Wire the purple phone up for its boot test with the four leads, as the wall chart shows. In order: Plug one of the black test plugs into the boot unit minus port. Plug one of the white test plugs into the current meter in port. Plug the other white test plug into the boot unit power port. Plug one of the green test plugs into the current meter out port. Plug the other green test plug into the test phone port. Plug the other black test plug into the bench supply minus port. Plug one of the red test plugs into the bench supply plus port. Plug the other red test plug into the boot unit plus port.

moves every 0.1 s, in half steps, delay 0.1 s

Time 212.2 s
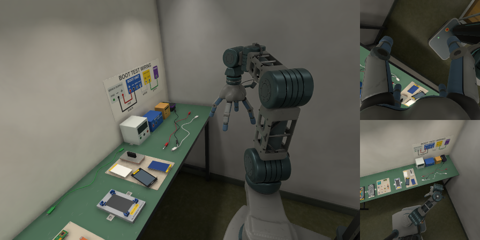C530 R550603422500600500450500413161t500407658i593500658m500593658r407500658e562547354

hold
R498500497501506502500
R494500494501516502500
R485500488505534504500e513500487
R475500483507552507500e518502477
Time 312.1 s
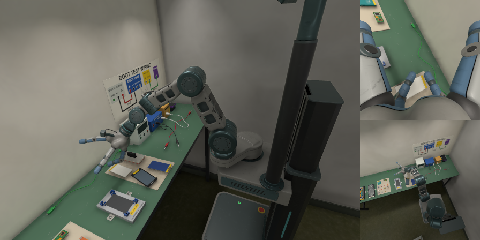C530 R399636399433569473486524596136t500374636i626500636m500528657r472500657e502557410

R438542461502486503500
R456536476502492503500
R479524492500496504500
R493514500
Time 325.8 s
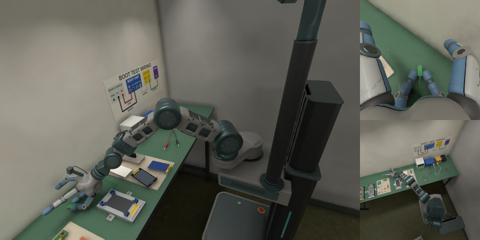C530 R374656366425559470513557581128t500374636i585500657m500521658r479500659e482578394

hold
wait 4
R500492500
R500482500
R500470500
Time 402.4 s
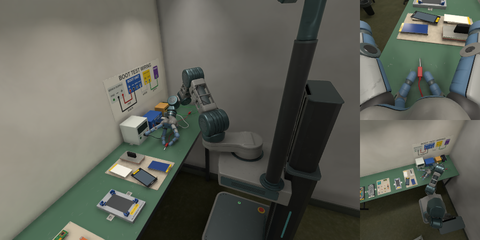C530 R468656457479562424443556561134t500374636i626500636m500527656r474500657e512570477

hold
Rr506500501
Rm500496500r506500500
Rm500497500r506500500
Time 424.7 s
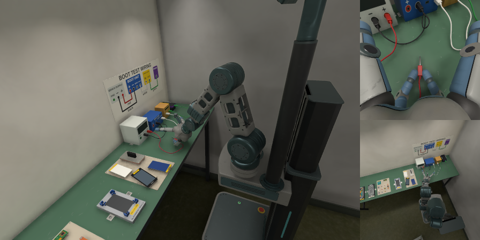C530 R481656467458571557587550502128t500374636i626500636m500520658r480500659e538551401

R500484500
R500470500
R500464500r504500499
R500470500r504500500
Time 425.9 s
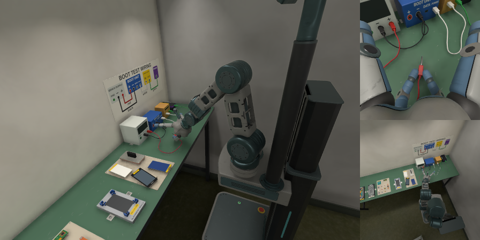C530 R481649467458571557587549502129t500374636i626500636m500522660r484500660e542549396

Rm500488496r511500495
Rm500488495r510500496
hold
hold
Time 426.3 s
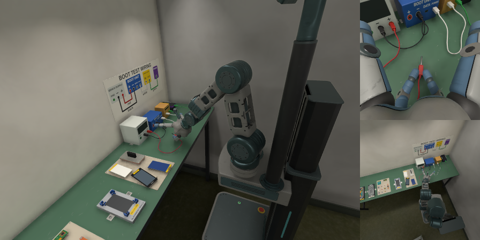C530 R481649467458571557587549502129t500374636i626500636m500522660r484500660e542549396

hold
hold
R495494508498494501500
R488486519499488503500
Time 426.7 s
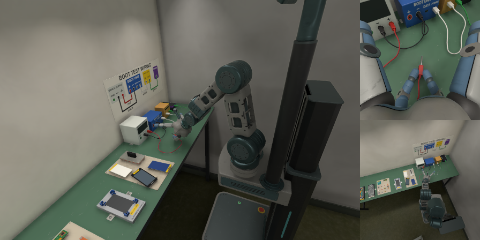C530 R481649467458571556587549503129t500374636i626500636m500521660r484500660e542549396

R475478539498476504500
R463476557497464507500
R452482578495454508500
R447492588495448508500e457524619
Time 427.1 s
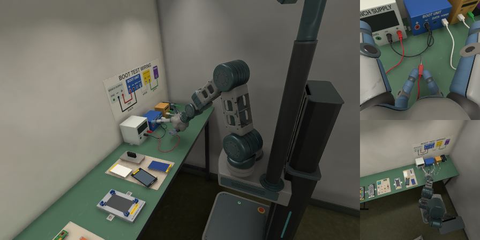C530 R473645478443570543582553522129t500374636i626500636m500521660r484500660e540551407

R439502591496448509500
R435510584495454510500
R443514560495468508500
R454514536498482504500
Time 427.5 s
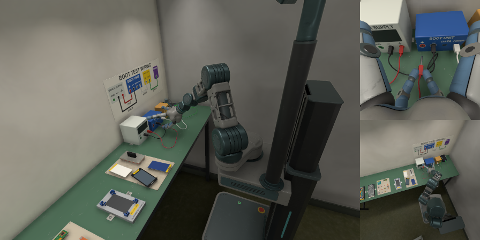C530 R462646493431569522570557543129t500374636i626500636m500521660r484500660e532556428

R469508518
R484502508
R495500503
hold
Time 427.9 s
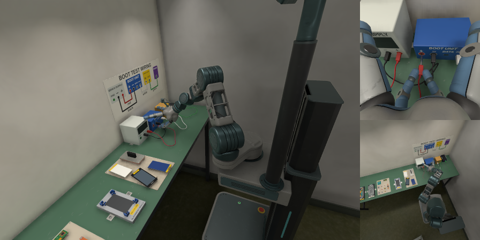C530 R456647496429568518567558546129t500374636i626500636m500521660r484500660e528561437

hold
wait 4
R498502501500498500500
R497502502
R495502503500498500500
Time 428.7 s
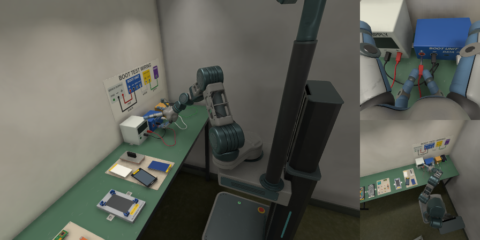C530 R456648496429568518567558547129t500374636i626500636m500521660r484500660e528561437

R494500502
R494500502
R493500504
R493500504
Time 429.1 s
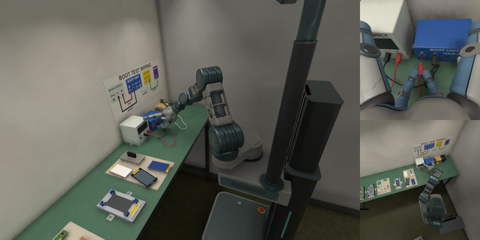C530 R455648497429568517567558547129t500374636i626500636m500521660r484500660e527561438

R492500503
hold
hold
hold
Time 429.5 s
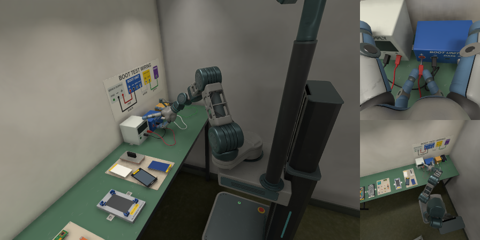C530 R453648497429568517567558547129t500374636i626500636m500521660r484500660e527562438

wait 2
R493500504
R485500507
R484500508
R485500507
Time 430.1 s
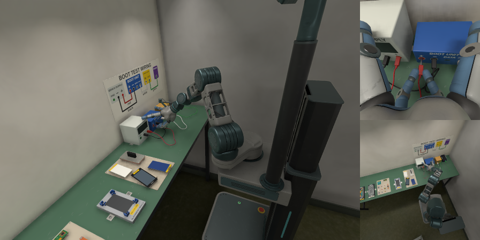C530 R452648498429568517567558547129t500374636i626500636m500521660r484500660e526562439

R489500505
hold
hold
hold
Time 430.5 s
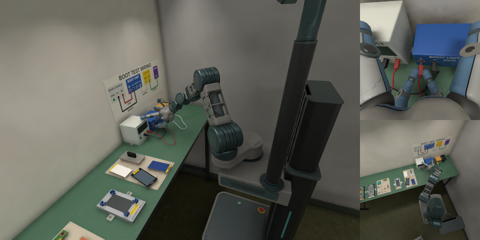C530 R451648499429568517567558547129t500374636i626500636m500521660r484500660e525562440

hold
R490500504
R484500505
R483502506
R481502507
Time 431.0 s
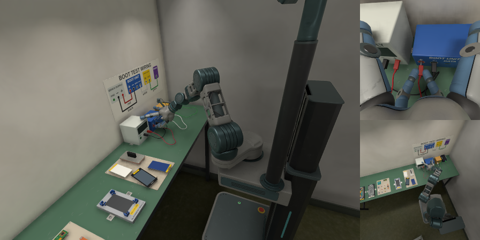C530 R450648499429568517567558547129t500374636i626500636m500521660r484500660e524563440

R484502508
R485502507
R489502505
hold
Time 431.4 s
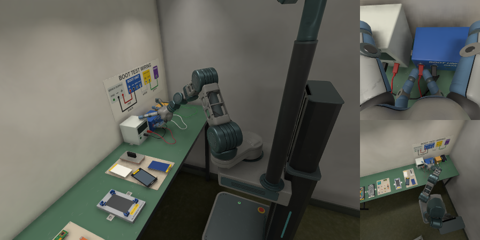C530 R448648500429568517567558547129t500374636i626500636m500521660r484500660e523563441

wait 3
R497502502
R500500500500500500500
R502500499
R503500498
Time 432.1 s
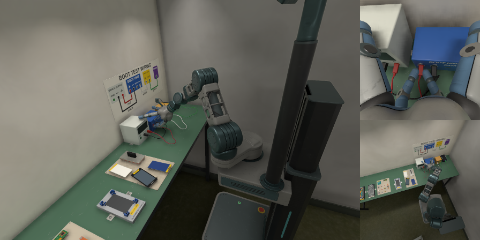C530 R448648500429569517567557547129t500374636i626500636m500521660r484500660e523563441

hold
hold
Rm500504500r493500501
Rm500506500r493500500
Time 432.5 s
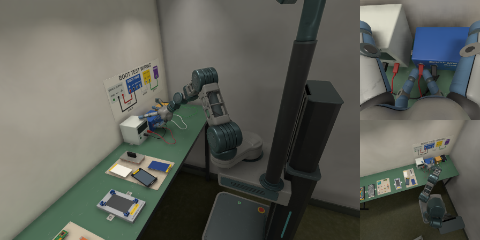C530 R448647500429568517567558547129t500374636i626500636m500521660r484500660e523563441

Rm500507500
R504502500r494500500
Rm500505501r499500500
Rm500503502r502500500
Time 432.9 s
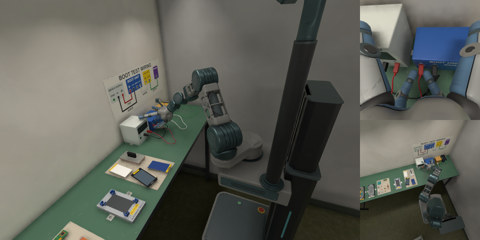C530 R448647500429568517567558547132t500374636i626500636m500525659r476500660e523563441

Rm500500501
Rm500499501
hold
Rr501500500
Rm500501501
Rm500502502
Rm500503502r502500501
R503494498m500504501
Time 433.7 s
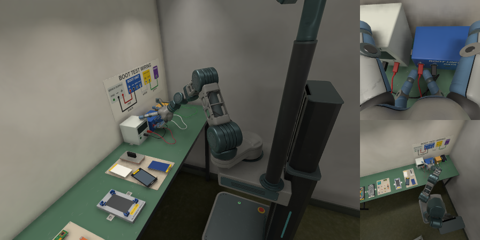C530 R448648500429569517567557547130t500374636i626500636m500523661r479500660e523563441

R508482497m500505500r503500500
R519462497m500505499r502500499
R538440497m500501498r499500499
R557426497r495500500
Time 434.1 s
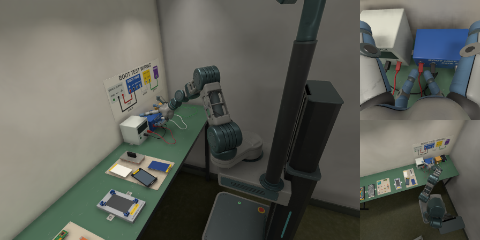C530 R453640499429568518567558547135t500374636i626500636m500527660r481500660e527559437

R569416497m500499498r493500500e540474463
R569420501r494500499
R563428503
R548448505m500500499r499500498
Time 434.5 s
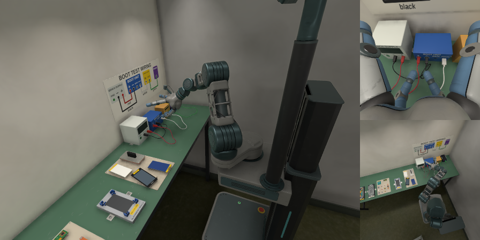C530 R466624499429568518567557547133t500374636i626500636m500526659r475500660e534554429

R527470504r501500498
R511488502
hold
hold
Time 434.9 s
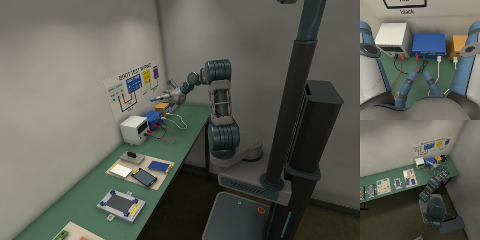C530 R470620500429569518567558547133t500374636i626500636m500526658r476500658e535553429

hold
hold
hold
hold
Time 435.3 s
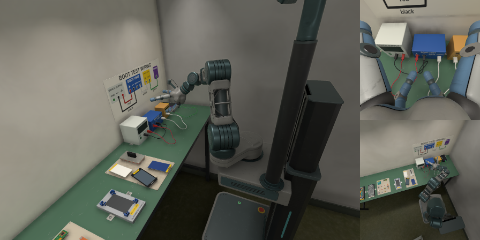C530 R470620500429569517567558547133t500374636i626500636m500526658r476500658e535553429

hold
hold
hold
hold
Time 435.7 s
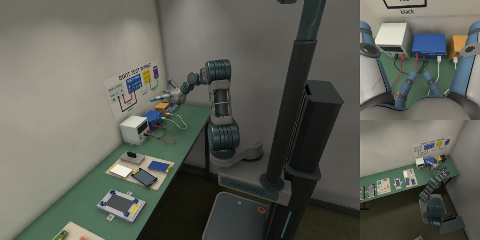C530 R470620500429569517567558547133t500374636i626500636m500526658r476500658e535553429

done
